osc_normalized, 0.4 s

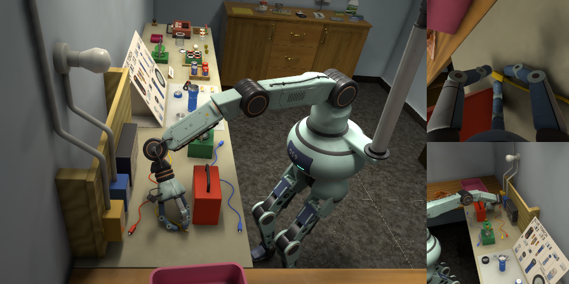R 648 137 20, -8 69 -72, 7 -71 -70, 26, tips 0 -21 147, 18 10 146, -18 10 146. Base. Camera 971 785 874, -43 -69 -59, -88 46 10

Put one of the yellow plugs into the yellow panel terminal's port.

[-0.006, -0.007, -0.014, 0.014, -0.007, 0.014, 0.68, 0.000, 0.021, -0.009, -0.019, -0.014, -0.008, 0.016, -0.011, -0.008, 0.000, 0.000, 0.000]
